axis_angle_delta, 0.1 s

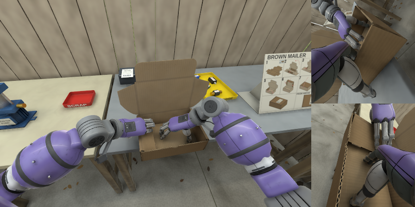R 492 44 795, 0 2 -100, -17 99 2, 96, tips 16 -9 123, 21 105 124, 4 107 125, -12 107 122. L 458 199 823, 52 19 -83, -48 87 -11, 89, tips 17 1 125, 22 -99 126, 4 -106 125, -12 -107 121. Base. Head 19 42. Camera 178 27 1274, 70 24 -67, 33 -95 0

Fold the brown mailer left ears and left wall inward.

right position: 0.0 -0.1 -0.6; rotation: -0.99 0.15 -0.08 0.9; thumb: 0.0 0.1 0.0; index: 0.0 0.0 0.0; middle: -0.1 -0.1 0.1; ring: 0.0 0.0 0.0
left position: 0.1 0.1 0.0; rotation: 0.73 0.19 0.66 0.1; gripper: 5.5; thumb: 0.4 -3.3 0.0; index: 0.0 0.7 0.2; middle: 0.0 0.0 0.0; ring: 0.0 0.0 0.0
base: 0.0 0.0 0.0
